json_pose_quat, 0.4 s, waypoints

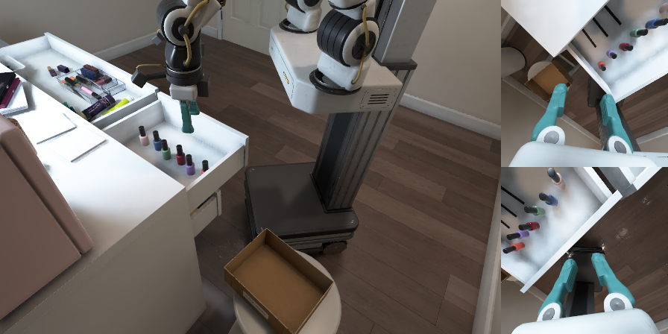R 432 -56 810, 13 8 -99, 27 -96 -4, 22. L 414 274 881, 0 0 -100, -20 -98 0, 50. Camera 376 801 1252, -13 -70 -71, -99 14 4
{"right": {"position": [0.432, -0.056, 0.810], "rotation": [0.029, -0.988, -0.133, -0.070], "gripper": 0.022}, "left": {"position": [0.414, 0.274, 0.881], "rotation": [0.000, -0.995, 0.099, 0.002], "gripper": 0.050}}

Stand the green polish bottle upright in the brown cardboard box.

{"right": {"position": [0.418, -0.073, 0.727], "rotation": [0.060, -0.951, -0.269, -0.143], "gripper": 0.000}, "left": {"position": [0.454, 0.206, 0.818], "rotation": [0.000, -0.978, 0.207, -0.002]}}
